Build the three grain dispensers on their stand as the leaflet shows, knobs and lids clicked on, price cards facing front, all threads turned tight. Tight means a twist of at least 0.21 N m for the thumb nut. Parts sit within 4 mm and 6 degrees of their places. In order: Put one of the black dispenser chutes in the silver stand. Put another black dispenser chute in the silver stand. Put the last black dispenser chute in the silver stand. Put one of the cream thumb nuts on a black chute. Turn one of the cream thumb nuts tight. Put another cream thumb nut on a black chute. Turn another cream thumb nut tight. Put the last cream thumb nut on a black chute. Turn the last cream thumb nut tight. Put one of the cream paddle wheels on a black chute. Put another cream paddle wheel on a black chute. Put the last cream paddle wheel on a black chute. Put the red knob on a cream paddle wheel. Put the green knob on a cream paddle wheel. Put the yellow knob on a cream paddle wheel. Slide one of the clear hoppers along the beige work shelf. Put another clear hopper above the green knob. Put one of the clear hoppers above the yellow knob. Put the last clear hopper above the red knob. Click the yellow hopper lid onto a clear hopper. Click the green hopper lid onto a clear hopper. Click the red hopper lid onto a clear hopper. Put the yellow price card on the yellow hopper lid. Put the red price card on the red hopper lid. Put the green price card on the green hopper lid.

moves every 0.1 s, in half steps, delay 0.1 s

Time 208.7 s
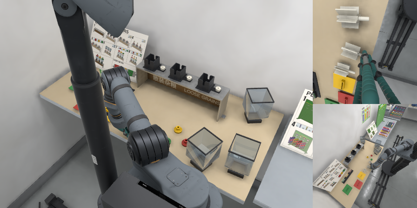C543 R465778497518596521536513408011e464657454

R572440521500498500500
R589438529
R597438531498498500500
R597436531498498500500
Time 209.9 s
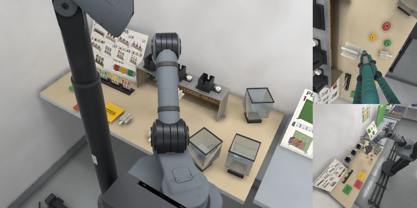C543 R522736515516596522541514410011e509624455

R596438536500496500500
R594444544
R591452552
R576470562500498500500
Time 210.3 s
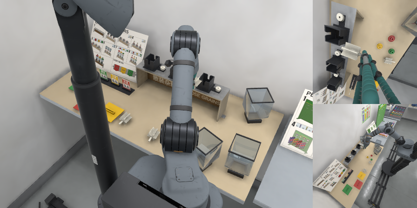C543 R543722523516596522543513411011e524623455

R561490568502496500500
R542516559502496498500
R526532542
R511522524
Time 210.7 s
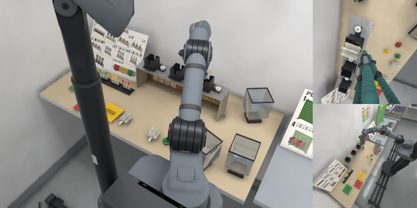C543 R557719536515597521545513411011e535637463

R503506509
hold
hold
hold
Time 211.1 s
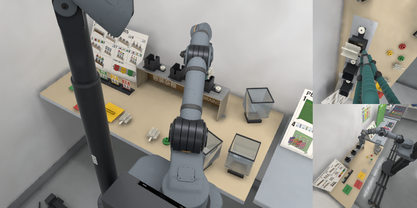C543 R559722538516596522545513412011e536642465

hold
hold
R499502504502498500500
R501506506
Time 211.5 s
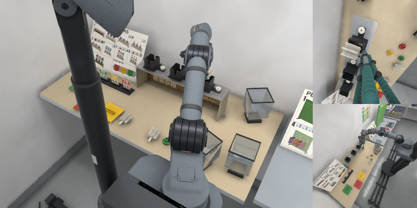C543 R559722538516596522545513412011e536642465

R501516504500498500500
R500524502
R500530500
R500534500
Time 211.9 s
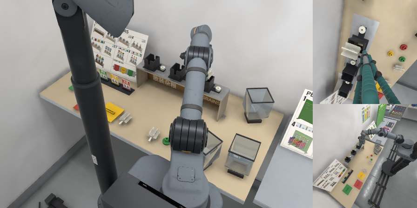C543 R559725539515596523546514412011e536644465

R500536500
R500536500
R500534502
R500532500
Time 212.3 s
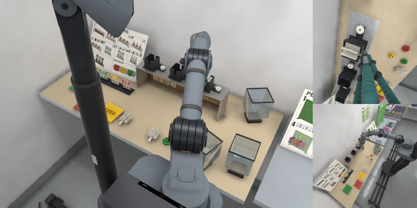C543 R559733539515596523546514412011e536647466

R500520500
hold
R500502500500500500500
R500502500
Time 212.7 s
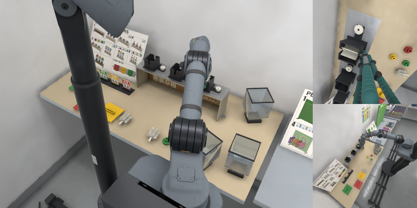C543 R559737539515596523546514413011e536649467

hold
hold
R500502500500500500510
R500502500500500500509
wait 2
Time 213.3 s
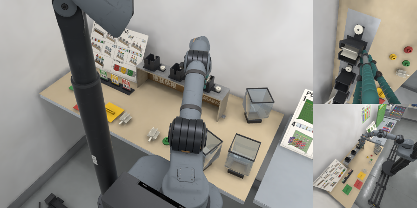C543 R559738539515596523546514413015e536649467

hold
hold
hold
hold
R494482487
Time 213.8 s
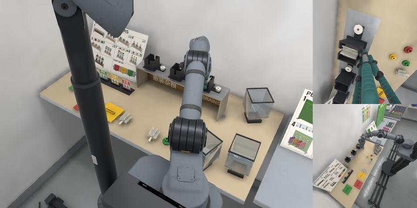C543 R558738539515596523546514413020e536649467

R482468473500500500504
R463474464
R447496464
R429518463498498500500
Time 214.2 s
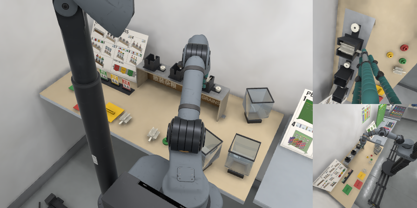C543 R555733535515596524547514413024e533639464

R413532463498496500500
R403538461498496500500
R399538459498496500500
R399538457498496500500
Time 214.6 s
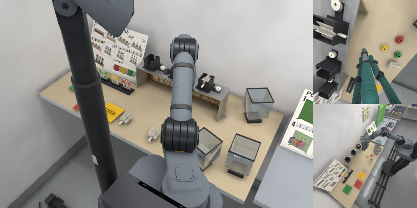C543 R536739527515596524549514414024e521633462

R401540457498496500500
R401540459500496500500
R401538459500496500500
R399538459498496500500
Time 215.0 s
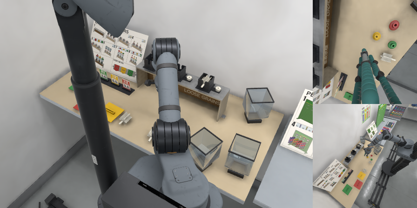C543 R514748518514596524551514415024e505633460

R401538459498496500500
R399538461500496500500
R401538459500496500500
R401538459500496500500
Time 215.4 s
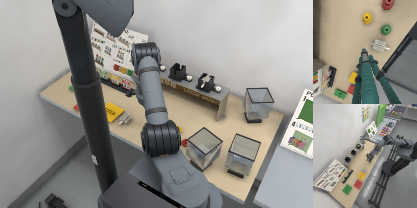C543 R492756509513596524554513417024e488637458

R401538461500496500500
R408536464
R422530468500496500500
R454518481
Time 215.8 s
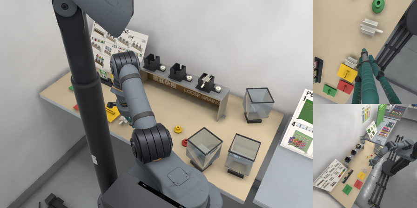C543 R468766500512596524556513418024e468645453

hold
hold
R502500500
hold
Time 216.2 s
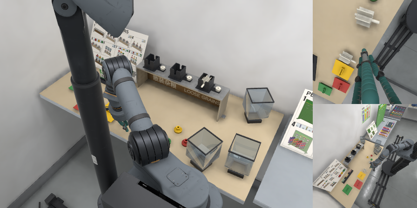C543 R464767498512596524557513419024e466645452

hold
B500496500
B500484500
B500469500
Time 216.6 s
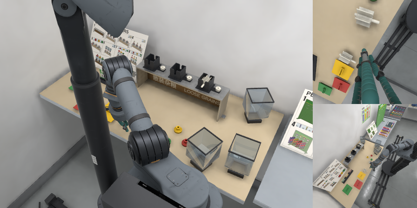C543 R464767498512596524557513419024e467645452

B500456500
B500449500
B500450500
B501460500
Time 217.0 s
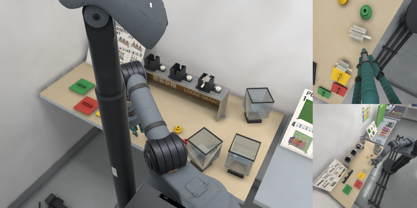C543 R479767488512596524557513419024e481645442

B501474500
hold
hold
hold
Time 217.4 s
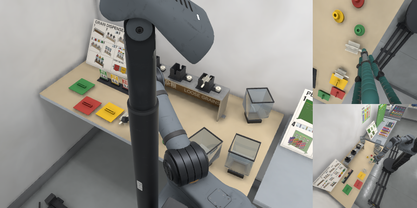C543 R490767481511596524557514419024e492645435

hold
hold
hold
hold
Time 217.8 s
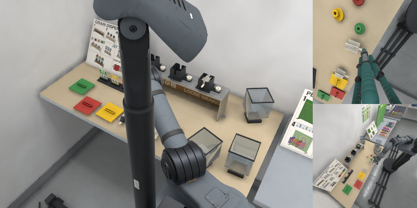C543 R489767482512596524557513419024e491645436

R500504502
R499520504
R499536508
R501540510502500500500
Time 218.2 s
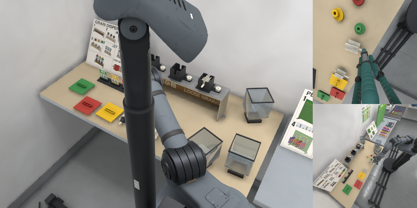C543 R489769482512596524557513419024e491647436

R502538510
R502536510
R504532511
R503520507
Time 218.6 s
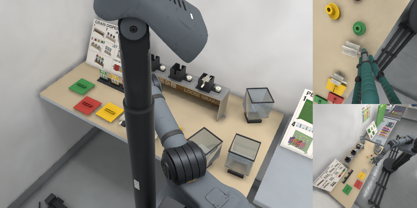C543 R489778484512596525557513419024e491655439

hold
hold
R498498500500500500476
R500500500
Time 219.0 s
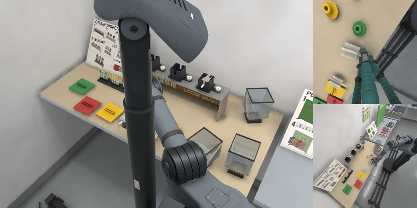C543 R490780485512596525557514419024e491658439

hold
hold
hold
hold
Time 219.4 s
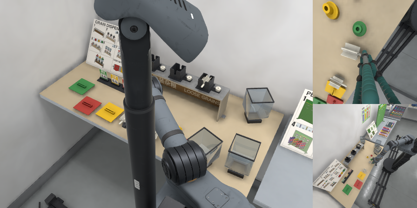C543 R490780485512596525557514419012e491658439

hold
hold
hold
hold
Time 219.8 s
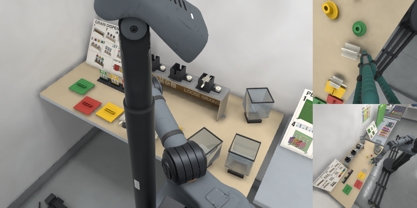C543 R490780485512596525557514419011e491658439

R506476503
R517454507
R538450514500502500500
R561456523500504500500
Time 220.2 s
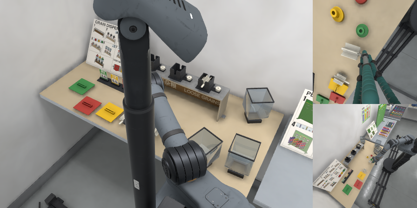C543 R492774486512596525557514419011e493653439

R580456532498504500500
R590452534498504502500
R590450534500506502500
R592448536500506500500
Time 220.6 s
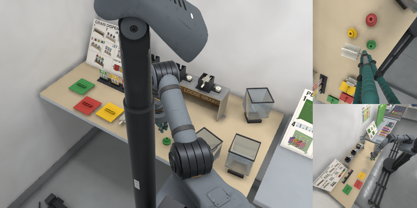C543 R510763493512596524554514417011e506644443

R590450534
R590452536500504500500
R584456533500506500500
R571460529500504500500
